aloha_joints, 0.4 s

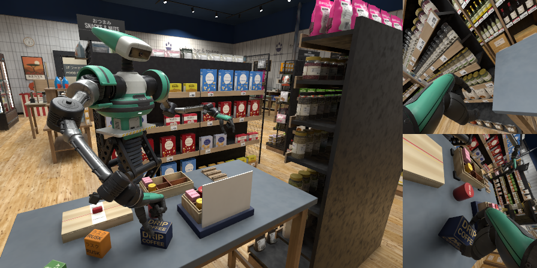R joints 68 56 -96 50 143 -66 -139, 504 -396 61, 36 9 -93, -24 97 0, 32, tips 15 14 124, 15 79 125, 6 44 66, -9 40 59, -21 40 54. L joints -25 46 25 119 46 -44 6, 444 415 186, 35 0 -94, -94 2 -35, 27, tips 15 -18 125, 15 -76 126, 6 -43 74, -10 -40 66, -21 -39 59. Torso joints 390. Base. Camera 892 -828 518, -45 85 -26, 88 47 1
[-0.442, 0.801, 0.433, 2.078, 0.796, -0.764, 0.112, 0.28, 0.015, -0.018, 0.125, 0.015, -0.076, 0.126, 0.006, -0.043, 0.074, -0.010, -0.040, 0.066, -0.021, -0.039, 0.059, 1.181, 0.976, -1.675, 0.871, 2.496, -1.160, -2.432, 0.33, 0.015, 0.014, 0.124, 0.015, 0.079, 0.125, 0.006, 0.044, 0.066, -0.009, 0.040, 0.059, -0.021, 0.040, 0.054, 0.390, 0.000, 0.000, 0.000]

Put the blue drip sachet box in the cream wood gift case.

[-0.444, 0.800, 0.434, 2.079, 0.797, -0.763, 0.111, 0.28, 0.015, -0.017, 0.125, 0.015, -0.076, 0.126, 0.006, -0.043, 0.074, -0.010, -0.040, 0.066, -0.021, -0.039, 0.059, 1.269, 1.082, -1.656, 1.039, 2.427, -1.173, -2.305, 0.18, 0.016, 0.039, 0.120, 0.017, 0.055, 0.120, 0.006, 0.045, 0.063, -0.010, 0.042, 0.057, -0.021, 0.040, 0.052, 0.390, 0.000, 0.000, 0.000]
